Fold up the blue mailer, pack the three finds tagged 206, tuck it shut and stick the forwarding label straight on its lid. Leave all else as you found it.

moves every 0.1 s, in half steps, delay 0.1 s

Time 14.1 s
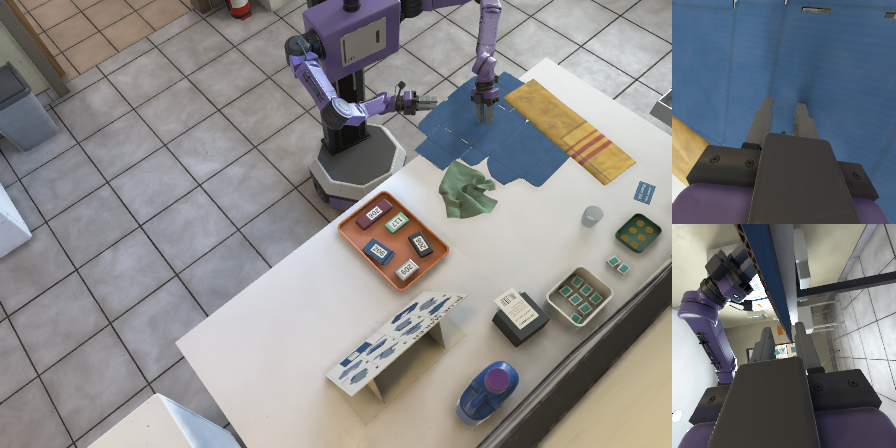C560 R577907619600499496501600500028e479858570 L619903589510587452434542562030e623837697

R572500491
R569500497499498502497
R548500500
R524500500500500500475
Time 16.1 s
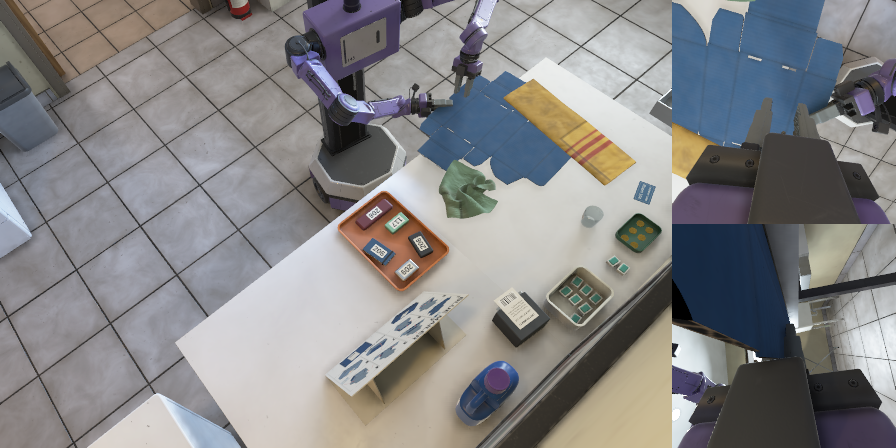C560 R591907617600500499500600500007e485857574 L591869598488594469423510563031e622825696

L390400534523494528500
L396404534522496530500
L426432523517498520500
L463464512
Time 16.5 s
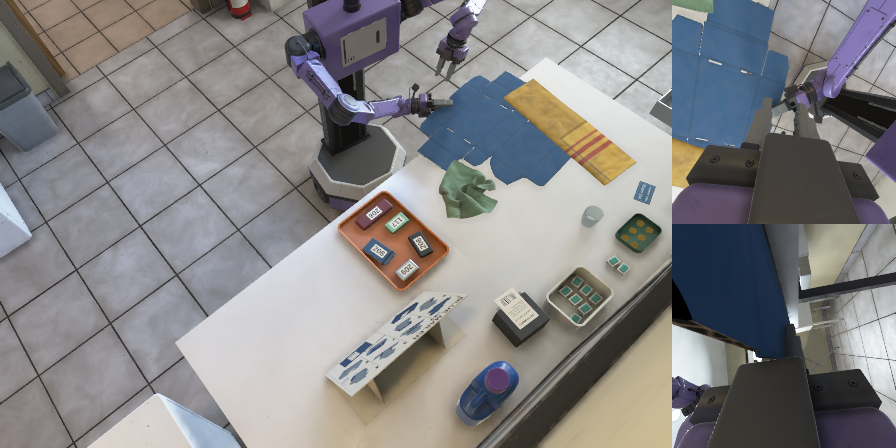C560 R591907617600500499500600500007e485857573 L573853604473594481421489560031e619816692

hold
hold
hold
B497500499
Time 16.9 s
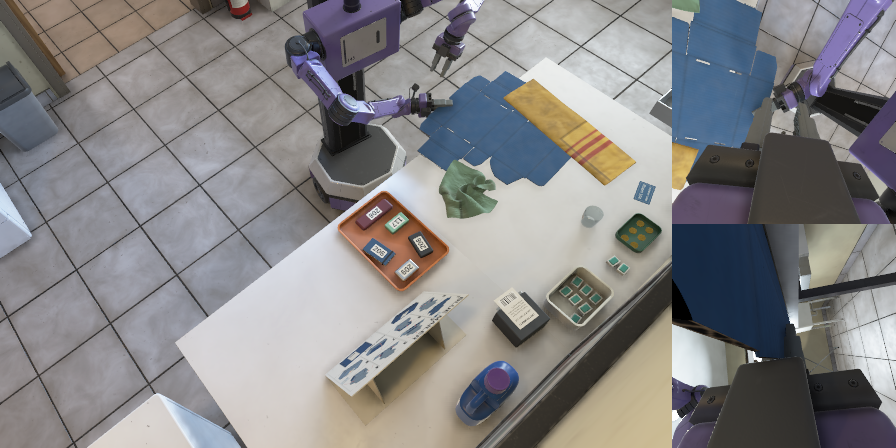C560 R591907617600500499500600500007e485857573 L570850605471594483421486559031e618813691

B487500496
B472500492
B457501487
B446501484
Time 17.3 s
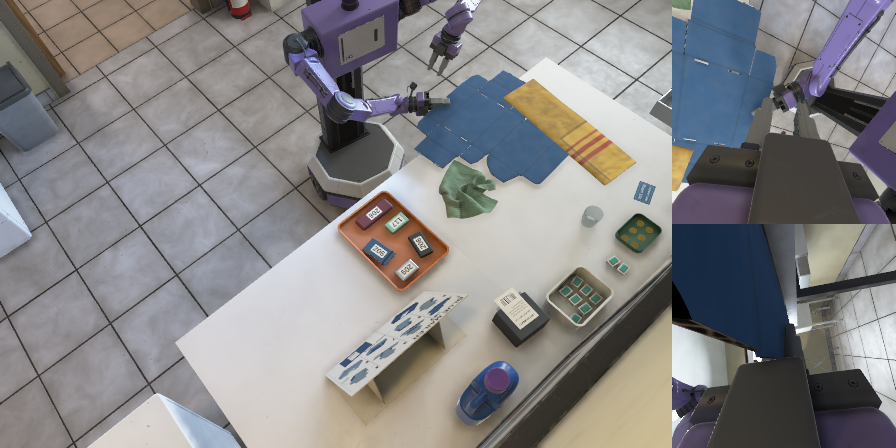C560 R587908621600500497500600500007e482857578 L567851609470594484422485560031e615813694

B439501482
B437501483
B438501482
B444501484
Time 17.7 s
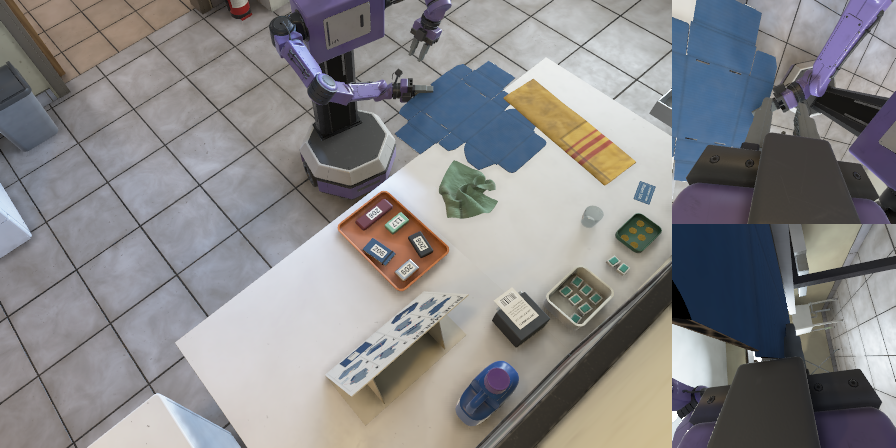C560 R574907637600500493500600500007e465857599 L552850626470594485425486564031e605813708

B453501486
B466500490
B481500495
hold
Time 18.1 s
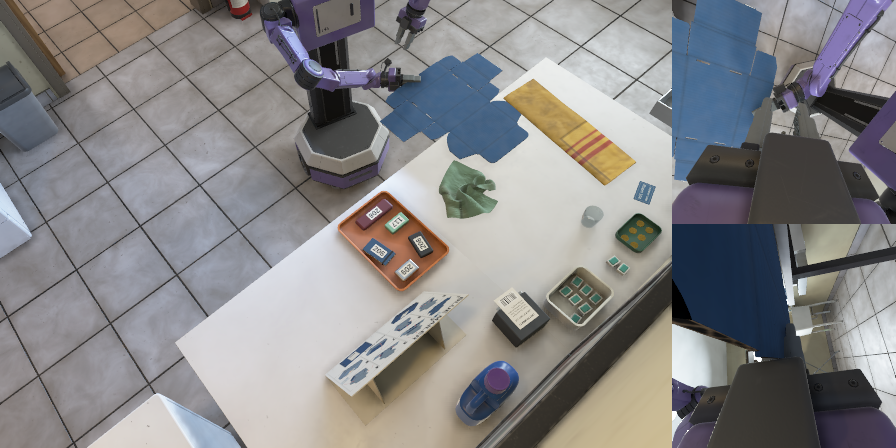C560 R562907652599500489500600500007e453857618 L540850642469594486427486567031e596813721

hold
hold
hold
hold
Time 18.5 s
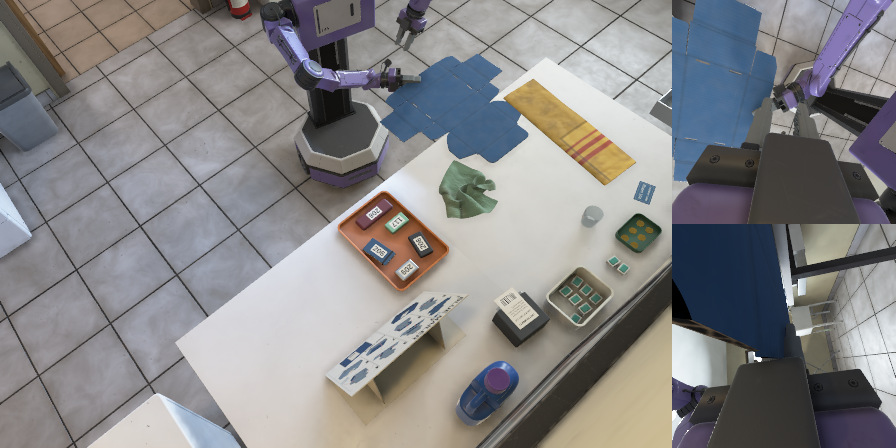C560 R562907651599500489500600500007e452857619 L540850641469594486427486567031e596813722

hold
hold
hold
R482498502498500499500
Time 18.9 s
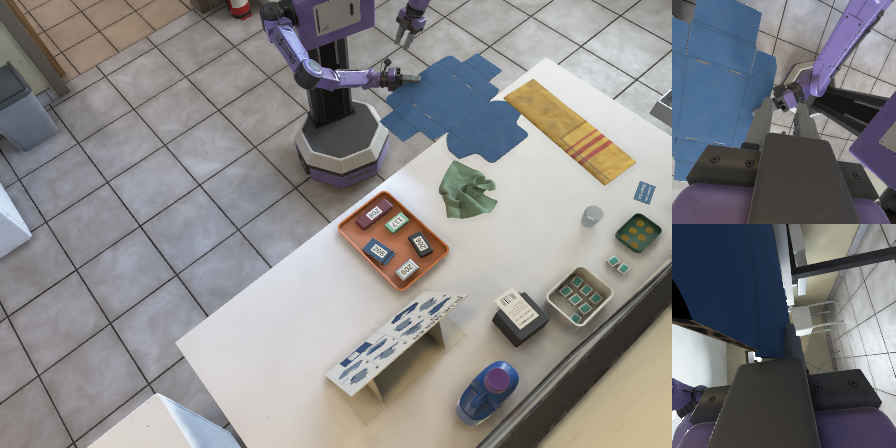C560 R562907652599500488500600500007e452857619 L540850642469594486427486567031e596813722

R463494503495500497500
R449484503490500493500
R446470501484500491500
R447452499481500489500
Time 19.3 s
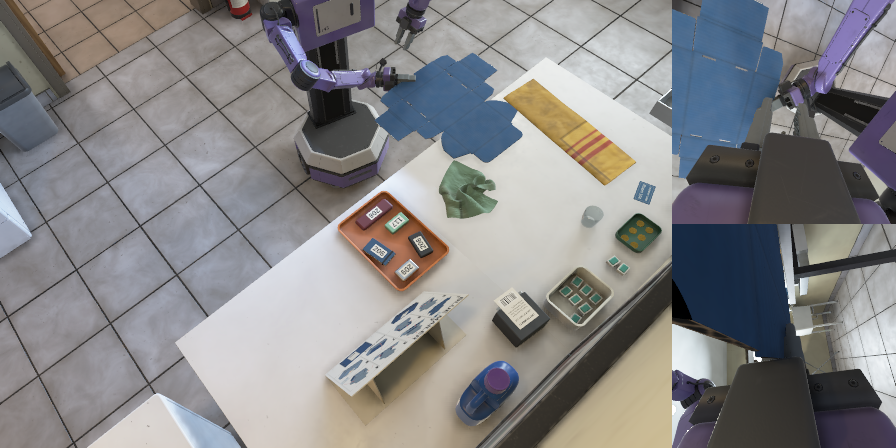C560 R557906652599499488501600498007e449857617 L540850642469594486427486567031e596813722

R446438496478502487500
R436436489481508489500
R426438480486514492500
R416444473492518494500
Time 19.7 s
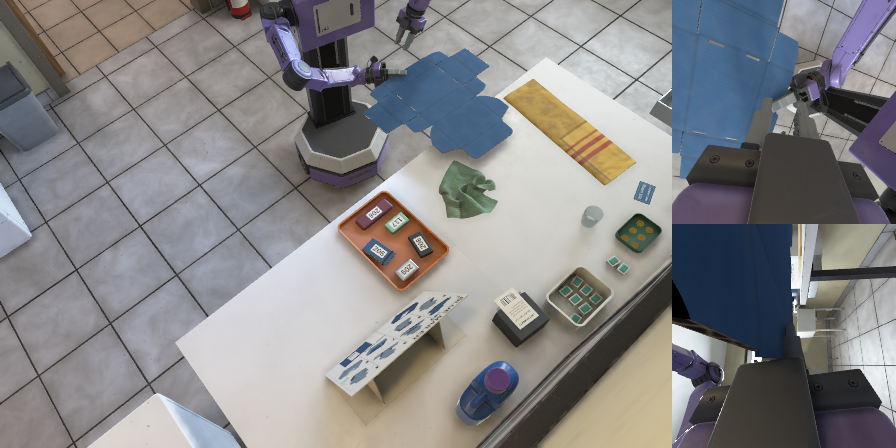C560 R545896651599491486507599485007e442852613 L540850642469594486427486567031e596813722

R413446470493520495500
R412448469495520497500e419482482
R412450469495520497500
R410450468495520497500
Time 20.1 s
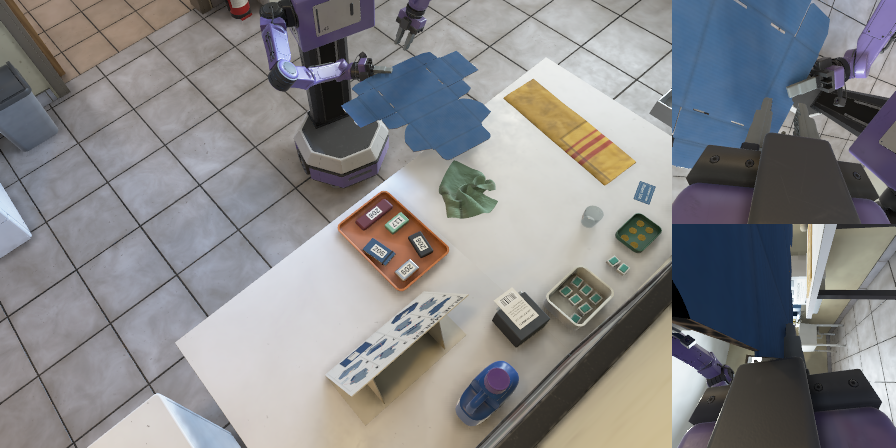C560 R530887646596489475506598481007e430848610 L540850642469594486427486567031e596813722

R416452470495520497500
R442464478497514498500
R471480489
hold
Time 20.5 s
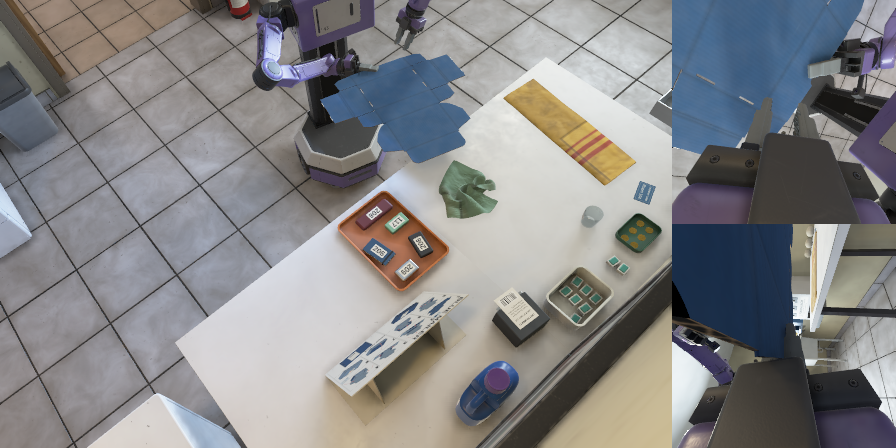C560 R517879641593487465505598479007e416845608 L540850642469594486427486567031e596813722

hold
R500500500498500499500
hold
hold
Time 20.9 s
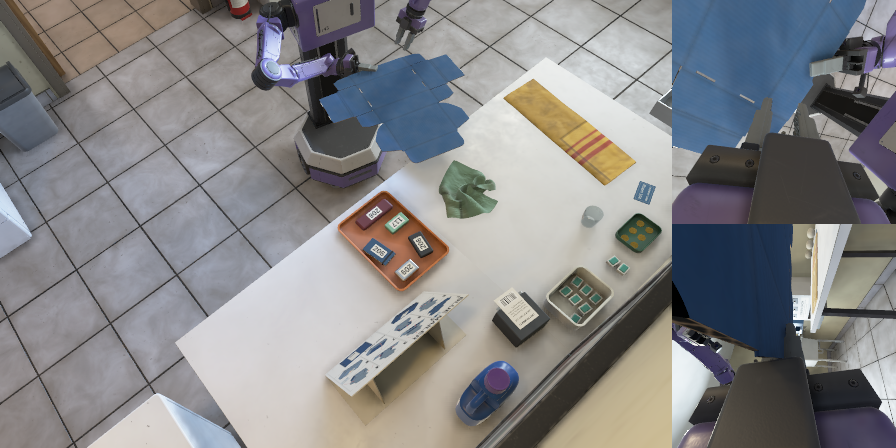C560 R517879641593487465506598479007e415844608 L540850642469594486427486567031e596813722

R500500500498500499500
B500500495
B500500487
R500498500 B501500475
B501500465
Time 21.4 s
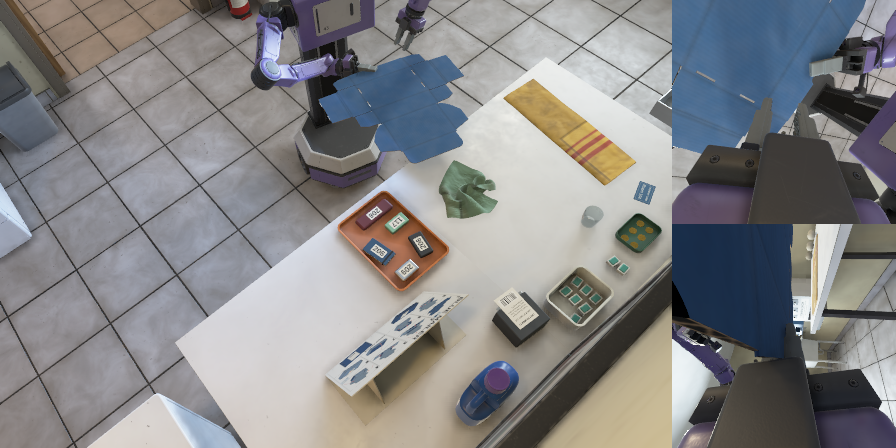C560 R516879641592487464506597478007e413845609 L539850641469594486428486568031e596813720

R497498498 L497500498 B501500455
B501500447
B501500440
B501500433
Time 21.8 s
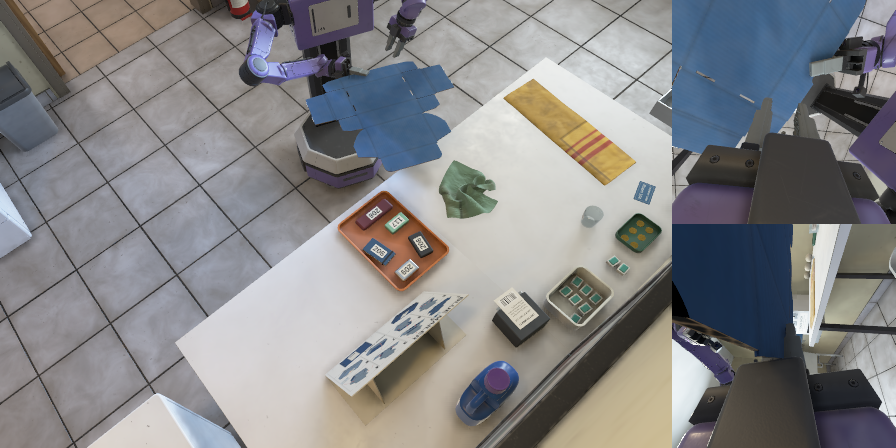C560 R506879634587487453503598478007e400844616 L529850632467594491437486576031e595813704

L498500499 B501500427
B501500421
B502500418
B502500415
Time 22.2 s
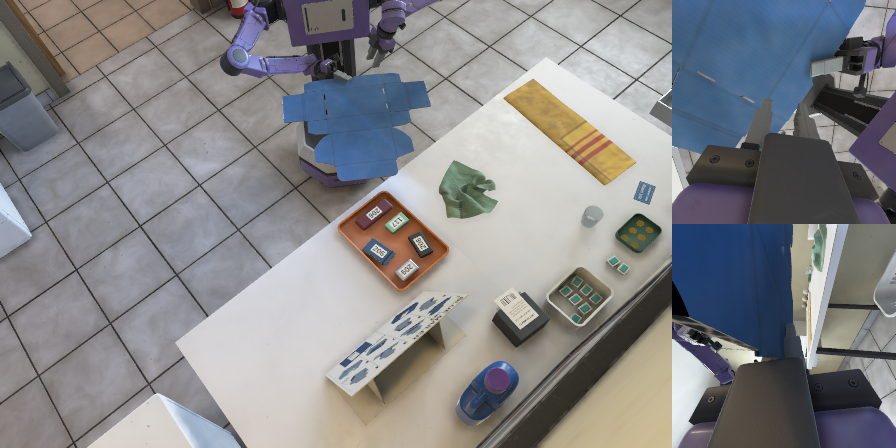C560 R487879628576487436498598478007e380844631 L509850621466594497454486587031e589813678

B502500414
B501500413
L498498502 B501500415
B501500417
